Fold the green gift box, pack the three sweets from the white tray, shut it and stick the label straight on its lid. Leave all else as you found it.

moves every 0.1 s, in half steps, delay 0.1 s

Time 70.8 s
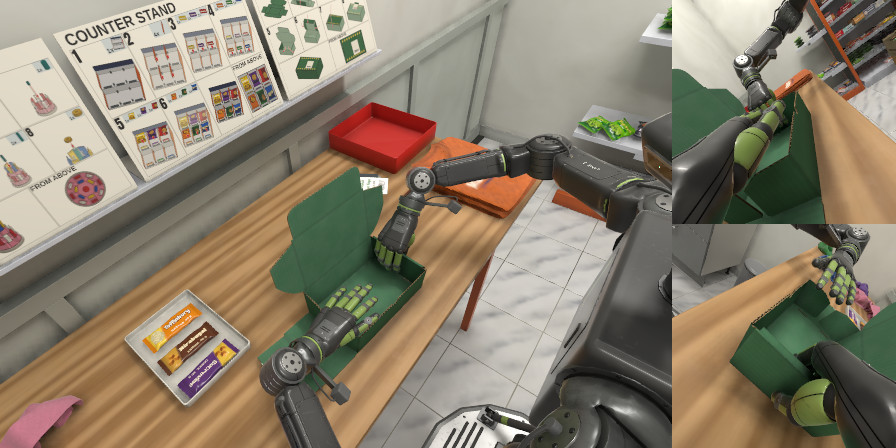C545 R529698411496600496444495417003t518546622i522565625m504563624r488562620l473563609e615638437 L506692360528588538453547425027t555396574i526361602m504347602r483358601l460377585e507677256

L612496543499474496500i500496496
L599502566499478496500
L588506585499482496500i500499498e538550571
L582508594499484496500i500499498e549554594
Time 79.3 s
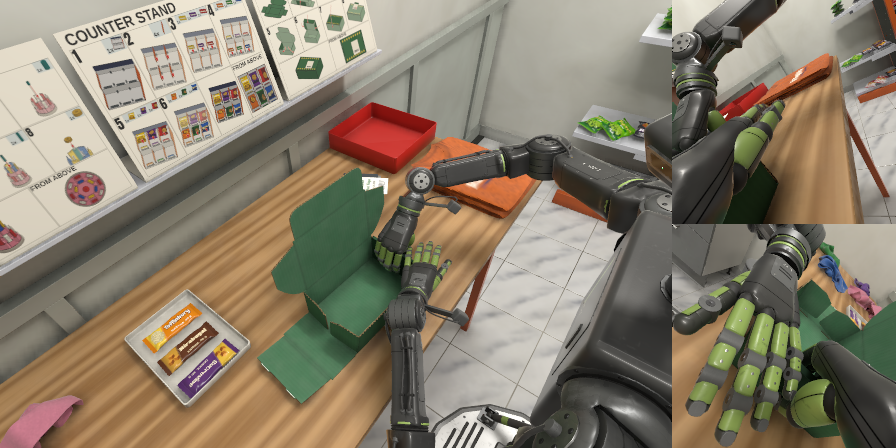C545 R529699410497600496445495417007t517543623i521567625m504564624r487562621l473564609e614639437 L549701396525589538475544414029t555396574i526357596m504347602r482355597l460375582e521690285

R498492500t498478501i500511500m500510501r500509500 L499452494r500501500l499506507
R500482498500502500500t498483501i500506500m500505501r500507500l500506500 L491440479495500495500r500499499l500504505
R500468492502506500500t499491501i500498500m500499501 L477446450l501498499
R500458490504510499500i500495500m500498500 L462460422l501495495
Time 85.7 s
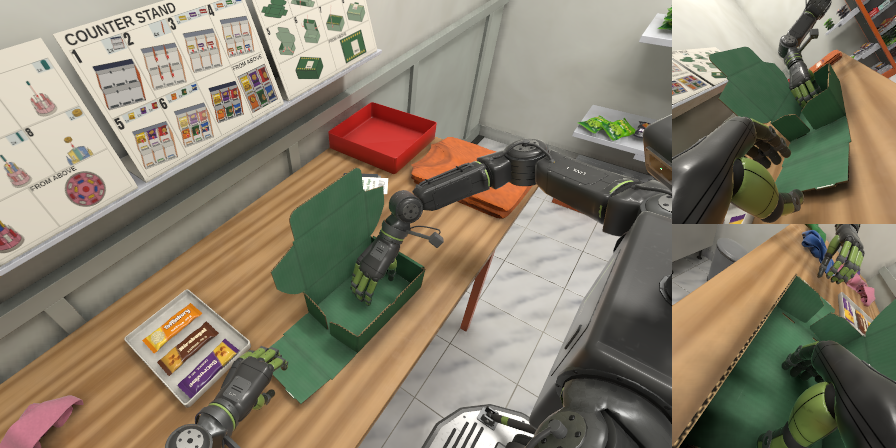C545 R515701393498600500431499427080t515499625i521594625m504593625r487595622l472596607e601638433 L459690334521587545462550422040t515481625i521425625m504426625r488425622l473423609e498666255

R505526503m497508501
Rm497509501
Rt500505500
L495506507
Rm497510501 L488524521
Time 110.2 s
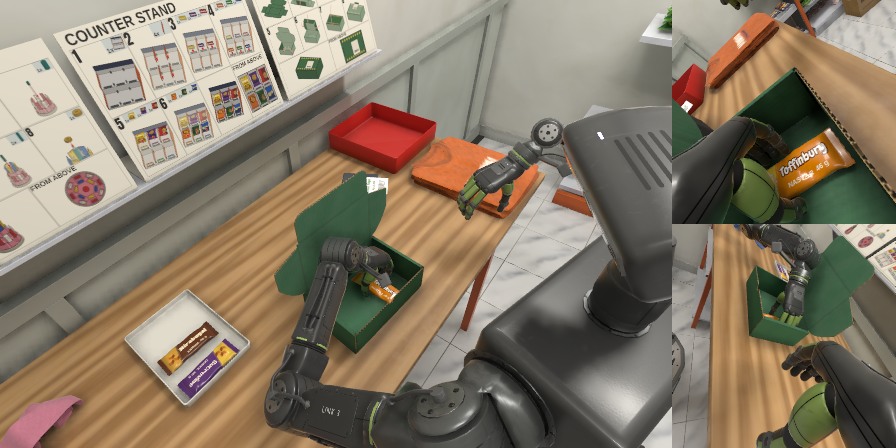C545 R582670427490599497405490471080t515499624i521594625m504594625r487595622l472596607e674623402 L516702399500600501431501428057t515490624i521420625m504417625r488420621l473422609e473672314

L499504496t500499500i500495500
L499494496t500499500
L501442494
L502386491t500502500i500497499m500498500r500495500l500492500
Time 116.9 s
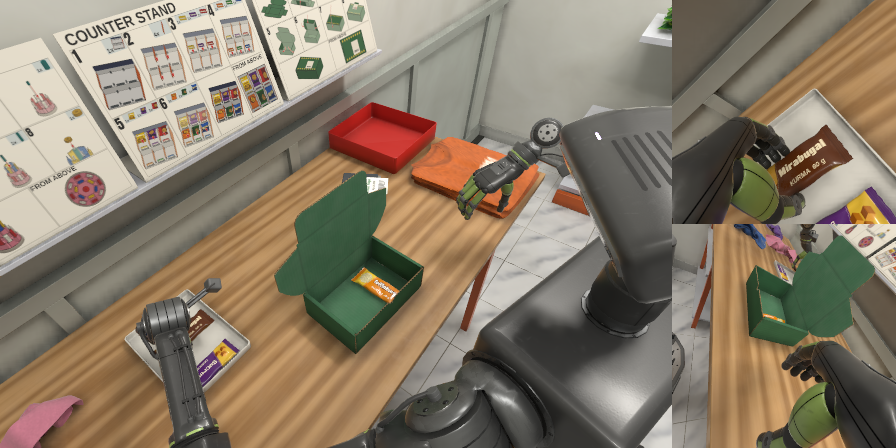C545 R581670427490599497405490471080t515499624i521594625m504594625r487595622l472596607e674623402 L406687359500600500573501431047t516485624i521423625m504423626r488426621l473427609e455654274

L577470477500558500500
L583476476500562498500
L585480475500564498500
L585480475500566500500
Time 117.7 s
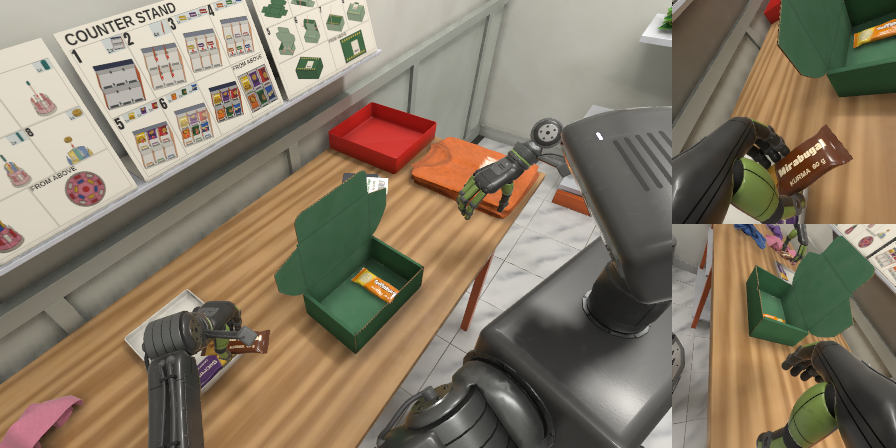C545 R581670427490599497405490471080t515499624i521594625m504594625r487595622l472596607e674623402 L440677348499600500489500401047t516485624i521423625m504423626r488426621l473427609e456641253

L584482481500562498500
L583482488500558498500
L586486508500548498500
L588490530500538498500
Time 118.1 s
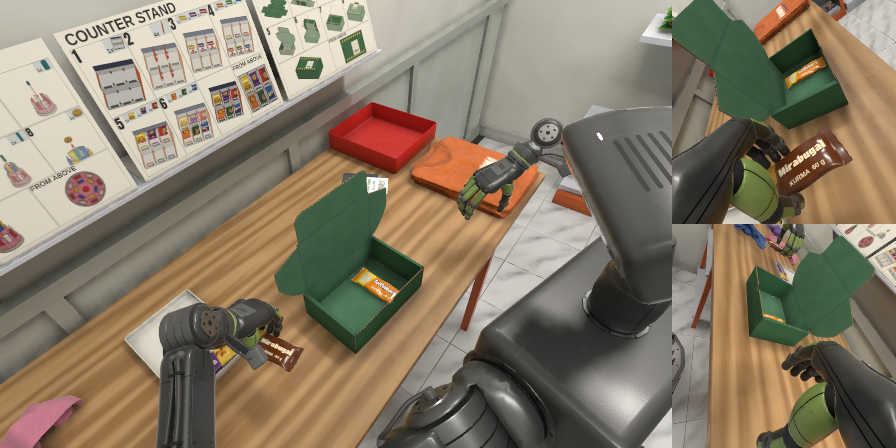C545 R581670427490599497405490471080t515499624i521594625m504594625r487595622l472596607e674623402 L461673345500600500444500417047t515485624i521423625m504423626r487426621l473427609e456642255

L591496558500526498500
L589500581500516498500
L591502597
L591502605500502500500
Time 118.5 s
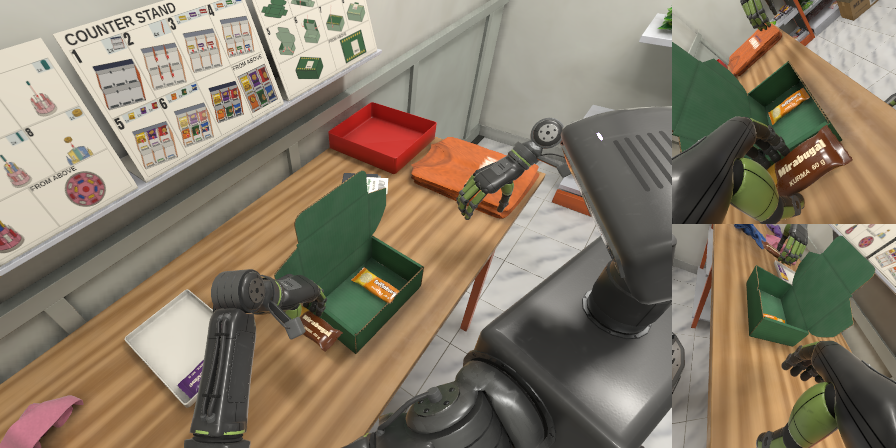C545 R581670427490599497405490471080t515499624i521594625m504594625r487595622l472596607e674623402 L479673358500600500433500426047t515485624i521423625m504423626r487426621l473427609e455652270

L591502607502502500500
L588506601
L571522583
L552540558502500500500
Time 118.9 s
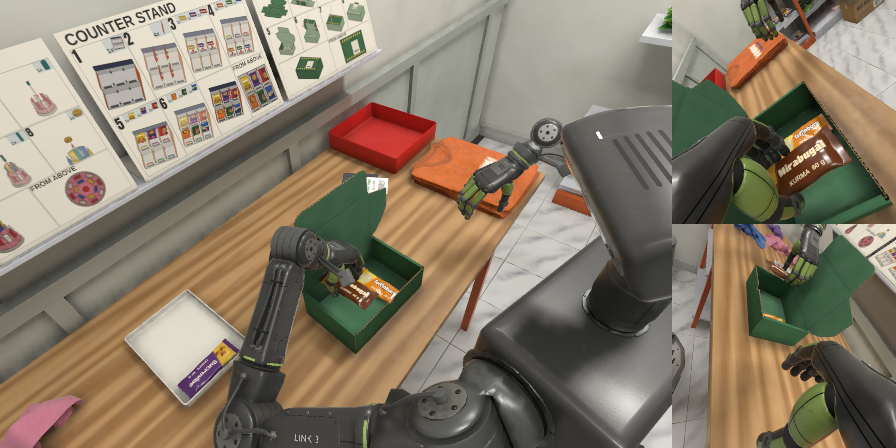C545 R582670428490599497405490471080t515499624i521594625m504594625r487595622l472596607e674623402 L500675383500600499432499427047t514485624i521423625m504423626r487426621l473427609e460660303

L527562529
L506580507
L498582498
L497576497
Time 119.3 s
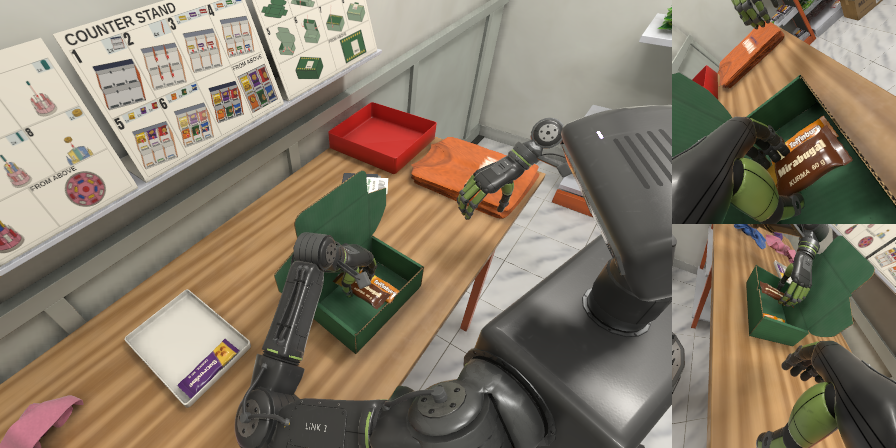C545 R582670427490599497405490471080t515499624i521594625m504594625r487595622l472596607e674623402 L504691387500600500432500427047t514485624i521423625m504423626r487426621l473427609e465667303

L499562496500500500500
L500548498
L510524510
L518506518t500486498i500508499m501505498
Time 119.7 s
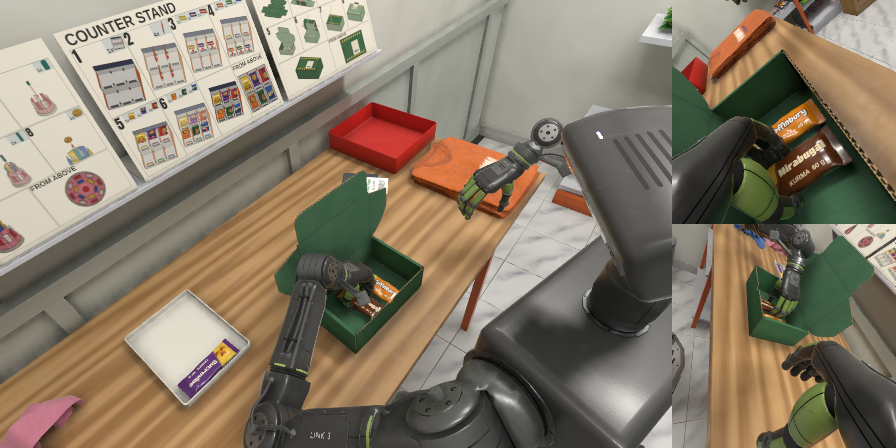C545 R582670427490599497405490471080t515499624i521594625m504594625r487595622l472596607e674623402 L505701388500600501432501427047t514485624i521423625m504423625r487426621l473427609e467671302

L515504513t500495500i500502500m500501500r501500500
Lt500501500i500499500m500498500r500499500l500499500
Lt500503500i500496500m500496501r500496500l500496500
Lt500504500i500495500m500494501r499495500l500495500
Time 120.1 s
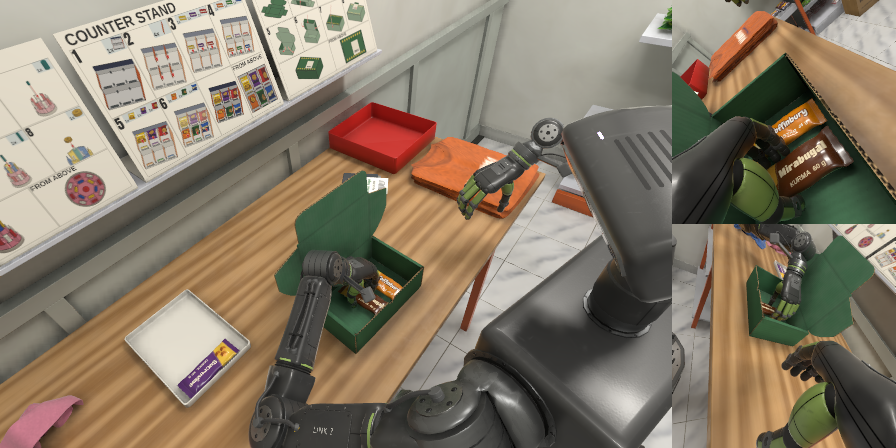C545 R582670427490599497405490471080t515499624i521594625m504594625r487595622l472596607e674623402 L507701390500600501432501427050t514487624i521422625m504422625r487424621l473425609e468671304

Ll500496500
Lm500497500r500498500
Lm500498500
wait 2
L503444495m499498500
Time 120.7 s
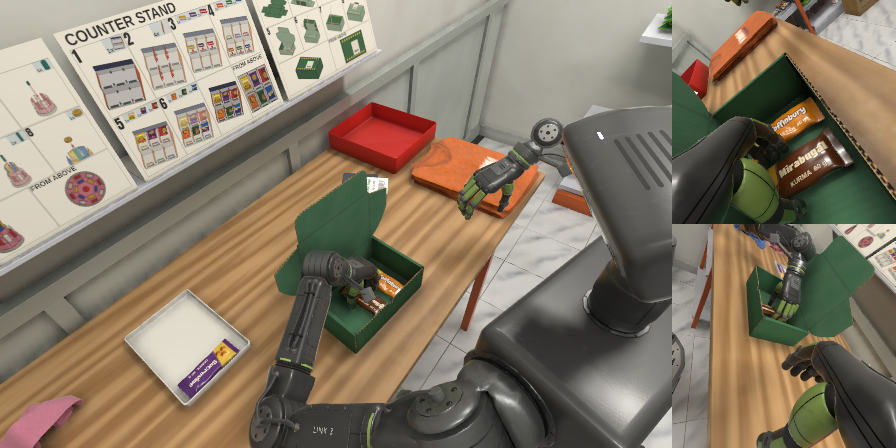C545 R582670427490599497405490471080t515499624i521594625m504594625r487595622l472596607e674623402 L507701390500600501432501427057t514491625i521418625m504418626r487421621l473422609e468671304

L502388491t500501500i500498500m499495500r500495500l500492500
L489376478m500497500
L473400459m501499500
L448436434t501500500m501501500l500498500
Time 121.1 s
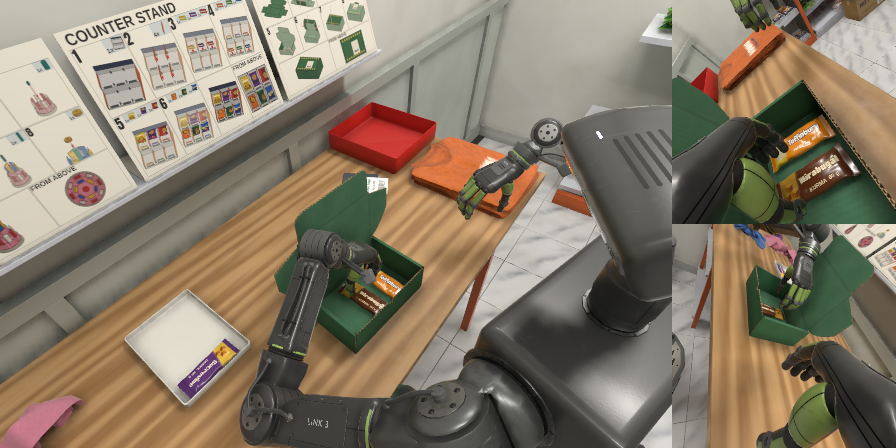C545 R582670428490599497405489471080t515499624i521594625m504594625r487595622l472596607e674623402 L505681387500600500432500427061t514491625i521416625m503414626r487416621l473414609e462662306

L427466412500498500500
L414482400
L409488395
L409490395500498500500
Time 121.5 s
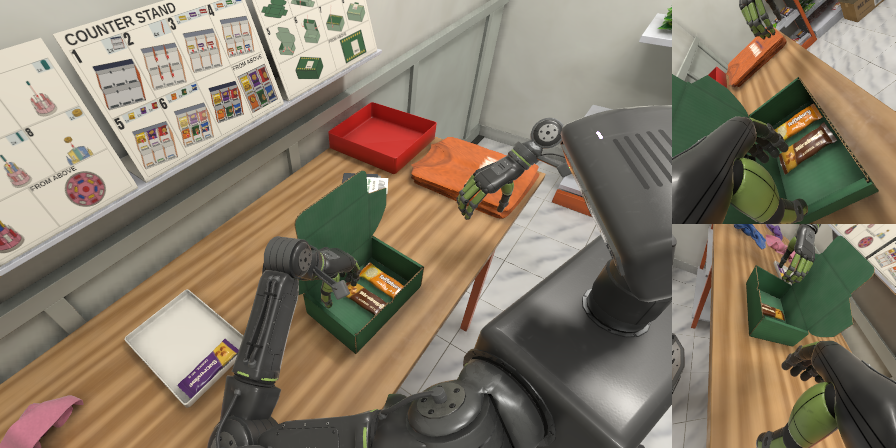C545 R582670427490599497405489471080t515499624i521594625m504594625r487595622l472596607e674623402 L491674371500600501432500426060t515491625i521416625m504415626r487416621l473413609e457658289

L412492399498496500500
L412494409498490500500
L416498424500484500500
L424504445500474500500
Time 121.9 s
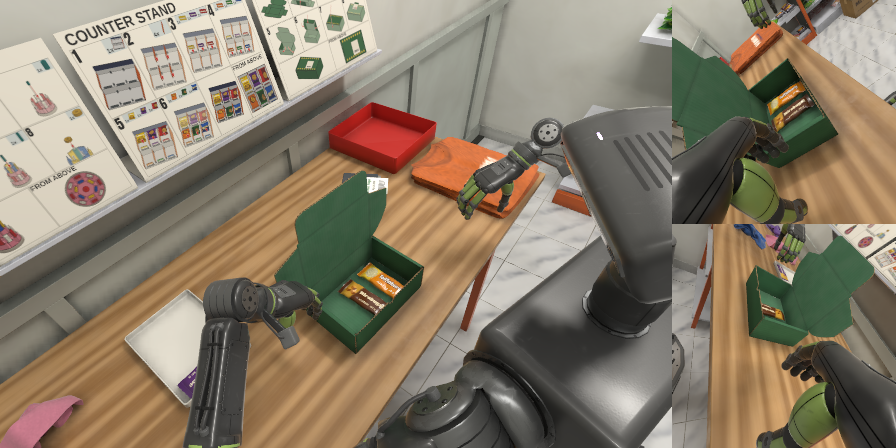C545 R582670427490599497405490471080t515499624i521594625m504594625r487595622l472596607e674623402 L469673348500600501437501422060t515491625i521416625m504415626r487416621l473413609e456645257

L431510464498462500500
L437514483498452500500
L438518497500444500500
L442520505500442502500
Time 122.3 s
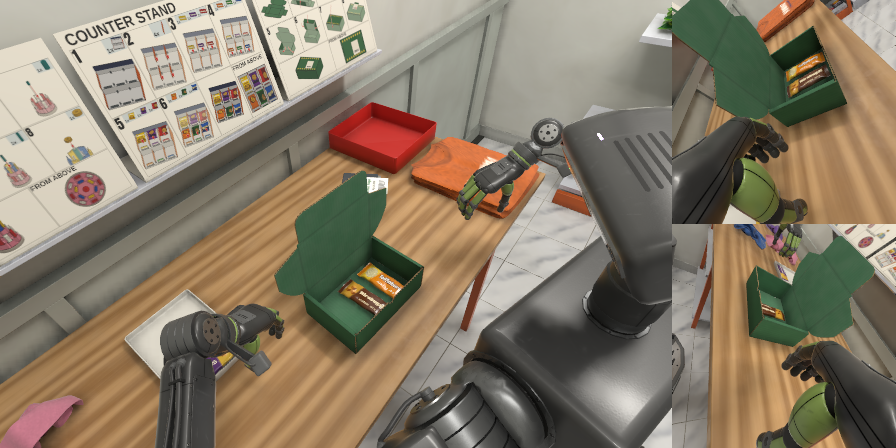C545 R582670427490599497405490471080t515499624i521594625m504594625r487595622l472596607e674623402 L455675342500600500459500409060t515491625i521416625m504415626r487416621l473413609e458636248

L442520505500440502500
L442520505500438502500
L442520505500438502500
L442520507502440502500
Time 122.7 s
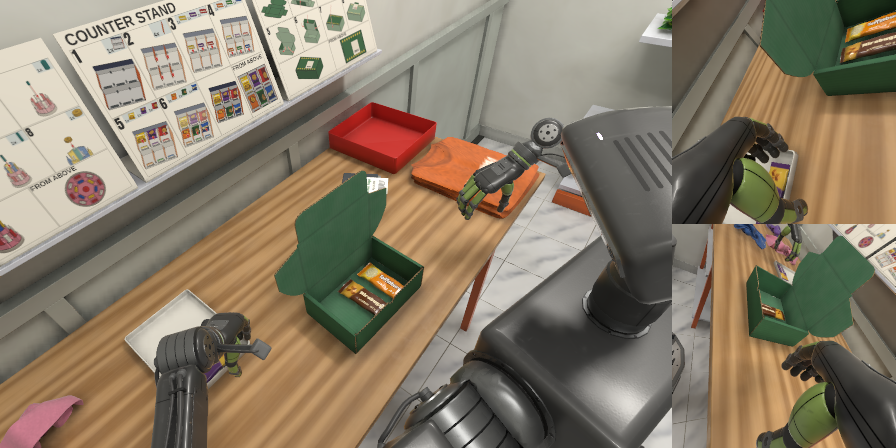C545 R582670427490599497405490471080t515499624i521594625m504594625r487595622l472596607e674623402 L442680343500600500504500400060t515491625i521416625m504415626r487416621l473413609e458632245

L442522507500440502500
L442522505500438500500
L442522505500438500500
L442522505500438502500
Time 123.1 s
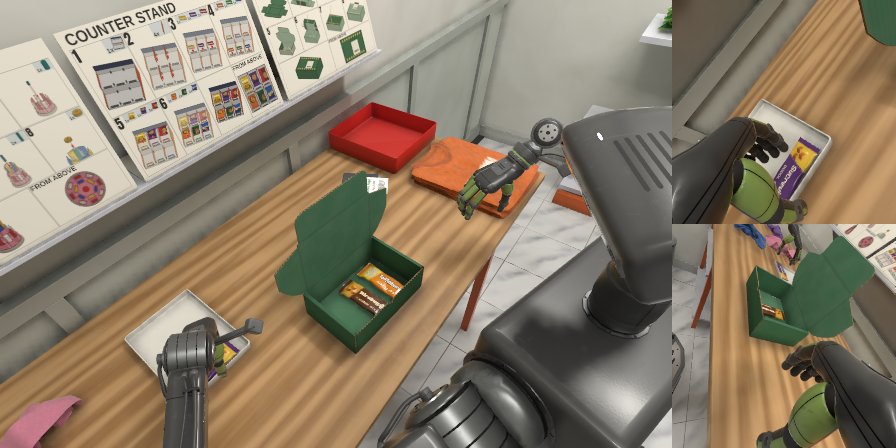C545 R581670427490599497405490471080t515499624i521594625m504594625r487595622l472596607e674623402 L427686344501600500554500416060t515491625i521416625m504415626r487416621l473413609e458641250

L446520504500444502500
L468510503500466502500
L492502502500488502500
hold
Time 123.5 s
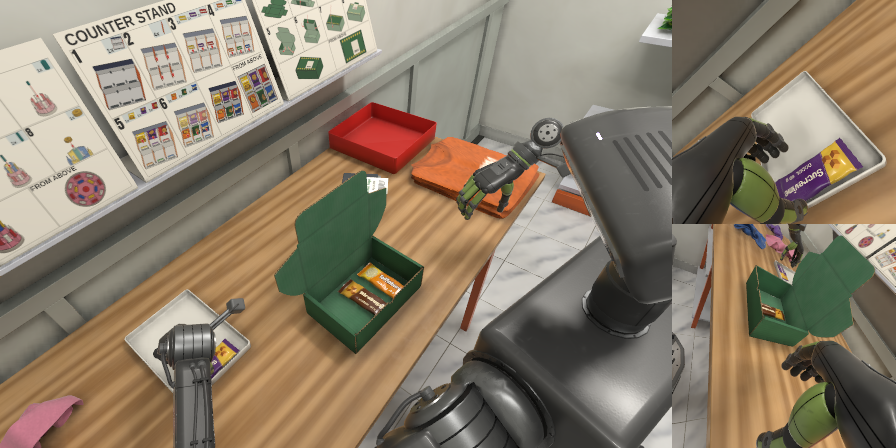C545 R581670427490599497405490471080t515499624i521594625m504594625r487595622l472596607e674623402 L418689345500600501578500437060t515491625i521416625m504415626r487416621l473413609e458648255

hold
hold
hold
L490530512498500500500
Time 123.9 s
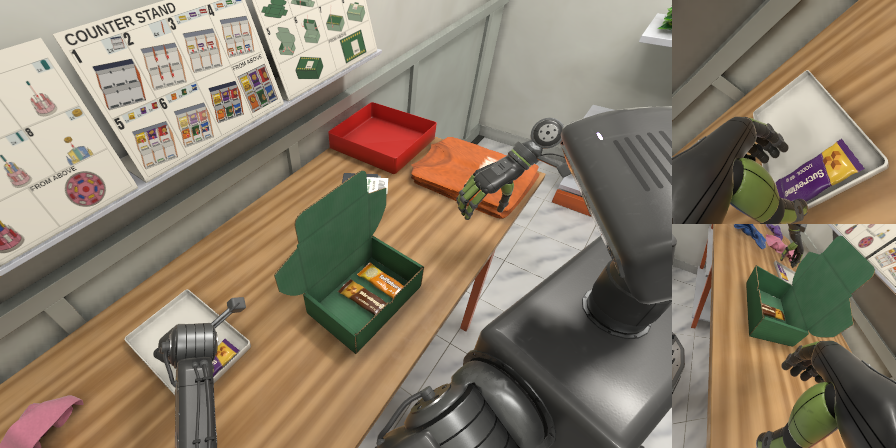C545 R581670427490599497405490471080t515499624i521594625m504594625r487595622l472596607e674623402 L418689345500600501578500437060t515491625i521416625m504415626r487416621l473413609e458648255

L484558522
L490556519500502500500
L495538507500502500500
L491518504
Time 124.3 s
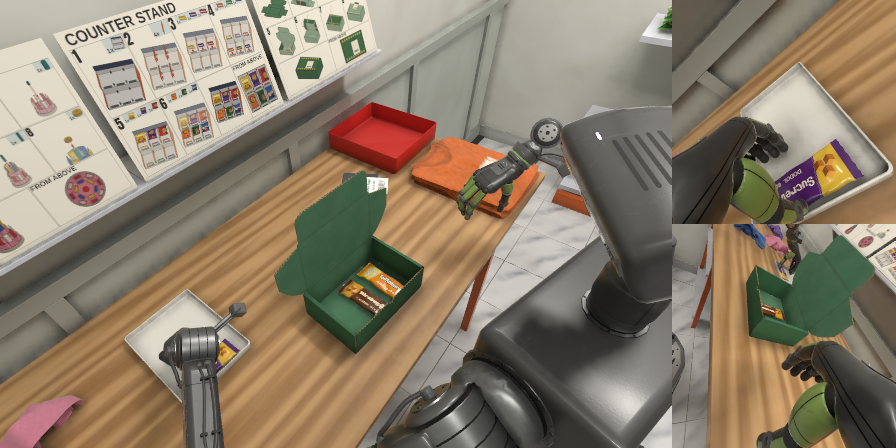C545 R581670427490599497405490471080t515499624i521594625m504594625r487595622l472596607e674623402 L416700349500600500577500437060t515491625i521416625m504415626r487416621l473413609e458654260

L486508509t500499500
L481502515
L485500514
L502496500
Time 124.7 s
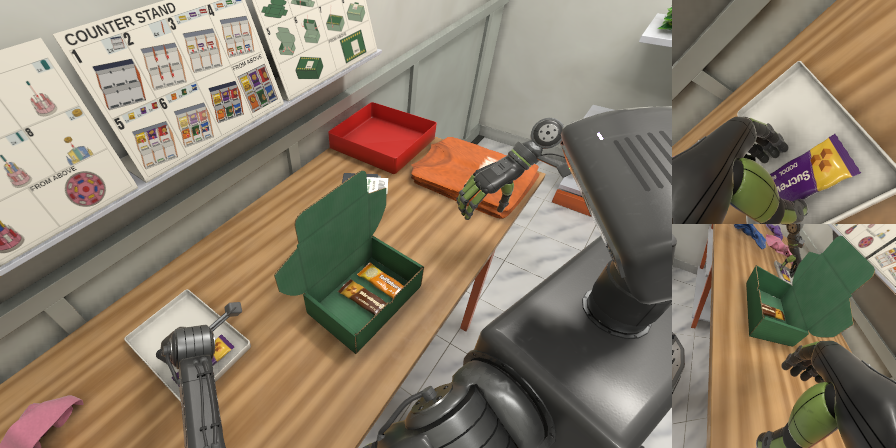C545 R581670427490599497405490471080t515499624i521594625m504594625r487595622l472596607e674623402 L412701352500600499577499436061t515491624i521416625m504415626r487416621l473413609e458656264

L517494486
L515500486
L507510492
L502510498
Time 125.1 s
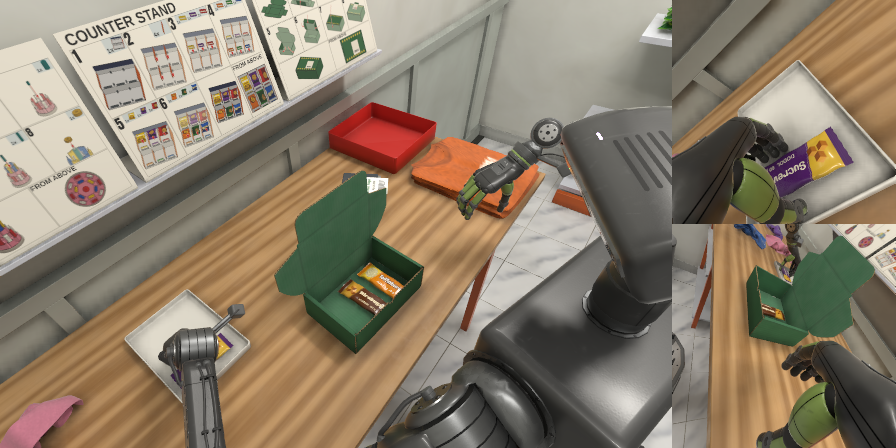C545 R582670427490599497405490471080t515499624i521594625m504594625r487595622l472596607e674623402 L414702350500600500577500436060t515491624i521416625m504415626r487416621l473413609e459656262

hold
Lt500495500i500505500m500505500r500505501l500505500
hold
Lt500495500i500505500m500505500r500505500l500504500
